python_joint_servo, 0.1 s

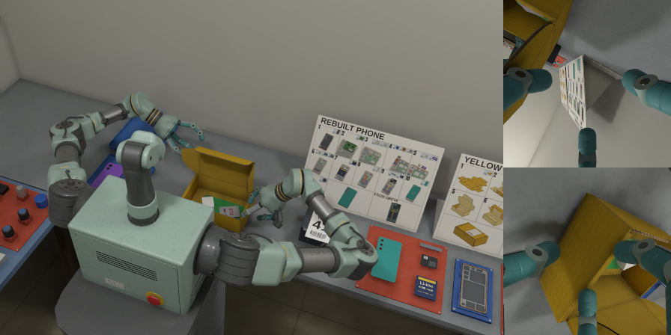R joints 53 49 -61 111 -114 82 118, 443 -129 875, 0 58 -81, -1 81 58, 52, tips 0 -34 146, 29 17 147, -29 17 147. L joints 70 41 -76 66 -67 78 45, 591 145 933, 1 -86 -50, 49 44 -75, 67, tips 0 42 147, 36 -21 146, -36 -21 146. Torso joints 360. Base. Camera -597 -425 2151, 68 20 -71, 34 -94 6
right.servo_j([0.928, 0.855, -1.057, 1.937, -1.987, 1.431, 2.052])
right.gripper.move(0.052)
right.move_thumb(0.000, -0.034, 0.146)
right.move_index(0.029, 0.017, 0.147)
right.move_middle(-0.029, 0.017, 0.147)
left.servo_j([1.217, 0.711, -1.320, 1.144, -1.170, 1.365, 0.794])
left.gripper.move(0.067)
left.move_thumb(0.000, 0.042, 0.147)
left.move_index(0.036, -0.021, 0.146)
left.move_middle(-0.036, -0.021, 0.146)
torso.move(0.360)
base.move(0.000, 0.000, 0.000)

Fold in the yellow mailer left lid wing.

right.servo_j([0.924, 0.849, -1.068, 1.935, -2.004, 1.430, 2.055])
right.gripper.move(0.056)
right.move_index(0.035, 0.011, 0.147)
right.move_middle(-0.034, 0.015, 0.147)
left.servo_j([1.216, 0.711, -1.319, 1.143, -1.169, 1.367, 0.787])
left.gripper.move(0.068)
left.move_index(0.036, -0.020, 0.146)
